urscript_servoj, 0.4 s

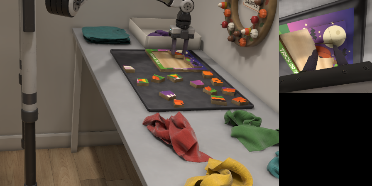R joints -56 98 110 70 74 75 -100, 815 251 39, -1 -1 -100, 100 0 -1, 44. Torso joints 594. Base. Camera 53 -1532 663, 29 87 -41, 96 -27 11
servoj([-0.9794, 1.7099, 1.9252, 1.2136, 1.2988, 1.3006, -1.7373])
rq_move(154)
set_torso([0.594])
set_base([0.000, 0.000, 0.0000])

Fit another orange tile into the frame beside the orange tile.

servoj([-0.9794, 1.7113, 1.9243, 1.2128, 1.2977, 1.3019, -1.7369])
rq_move(126)
